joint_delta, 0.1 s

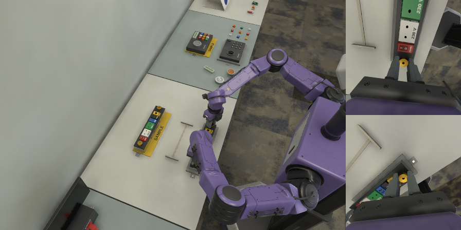R joints 101 20 70 90 75 88 61, 504 -35 69, 0 0 -100, -34 -94 0, 23. L joints 122 46 46 113 83 76 -48, 460 204 70, 0 0 -100, -99 -14 0, 24. Torso joints 746. Base. Camera 281 726 1178, 31 -51 -80, -85 -52 1

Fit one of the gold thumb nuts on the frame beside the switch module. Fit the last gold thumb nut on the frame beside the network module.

R483505520499476519860490 L509494486498510490089491 B500500500
